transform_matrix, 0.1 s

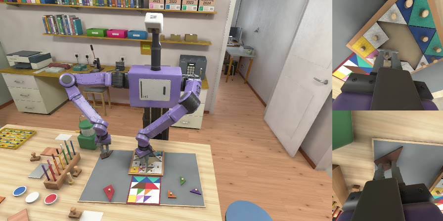R 282 -322 49, 0 0 -100, -26 97 0, 23. L 362 -48 47, 0 0 -100, -65 76 0, 23. Base. Camera 1161 67 907, -86 1 -51, -1 100 4
right matrix: -0.967 -0.255 0.000 0.282 -0.255 0.967 -0.001 -0.322 0.000 -0.001 -1.000 0.049; gripper: 0.023
left matrix: -0.761 -0.649 0.002 0.362 -0.649 0.761 -0.003 -0.048 0.000 -0.003 -1.000 0.047; gripper: 0.023
base: 0.000 0.000 0.000

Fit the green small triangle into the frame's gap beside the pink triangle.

right matrix: -0.967 -0.256 0.000 0.281 -0.256 0.967 -0.001 -0.322 0.000 -0.001 -1.000 0.050
left matrix: -0.743 -0.669 0.002 0.368 -0.669 0.743 -0.003 -0.036 0.000 -0.003 -1.000 0.064
